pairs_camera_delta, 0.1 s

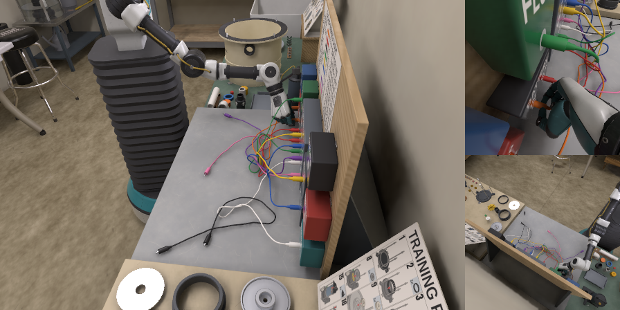R 251 -135 1316, 56 54 64, -14 81 -56, 1, tips 16 35 105, 18 57 108, 6 45 63, -10 43 56, -22 42 50. Base. Camera 1583, -5 -77 -64

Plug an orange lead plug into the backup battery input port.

position x=+9 y=-3 z=-3 rotation rx=+0.0 ry=+0.1 rz=-0.8 grip=-1 thumb thumb_x=+5 thumb_y=+17 thumb_z=-10 index index_x=+5 index_y=-20 index_z=-15 middle middle_x=+0 middle_y=+0 middle_z=+0 ring ring_x=+0 ring_y=+0 ring_z=+0 little little_x=+0 little_y=+0 little_z=+0
